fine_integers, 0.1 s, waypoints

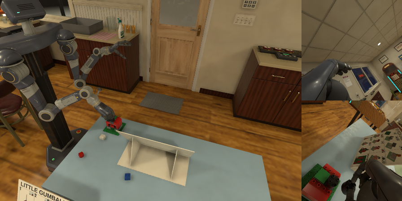R 518 -48 141, 0 0 -100, 100 5 0, 8, tips 18 31 107, 18 62 108, 7 45 63, -10 43 56, -22 41 51. L 467 390 448, 89 24 -38, -36 -9 -93, 96, tips 15 12 123, 21 -106 124, 4 -106 125, -13 -107 122, -28 -104 102. Base. Camera 1049 -747 955, -25 75 -61, 94 33 3
51835,-4834,14085,-21586,-22792,-20,779,1758,3070,10675,1801,6200,10839,654,4497,6286,-1010,4259,5626,-2173,4130,5114,46698,38985,44817,-16303,12513,-8398,9600,1504,1202,12307,2111,-10570,12422,400,-10624,12529,-1255,-10688,12155,-2816,-10439,10221,0,0,0

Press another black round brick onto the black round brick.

52050,-1204,13538,-21688,-22695,23,0,1766,3860,10284,1876,5395,10433,654,4517,6349,-1028,4303,5657,-2136,4131,5113,46698,38980,44819,-16316,12594,-8388,9600,1501,1199,12308,2112,-10567,12423,401,-10621,12530,-1257,-10690,12154,-2817,-10437,10222,-2,1,3
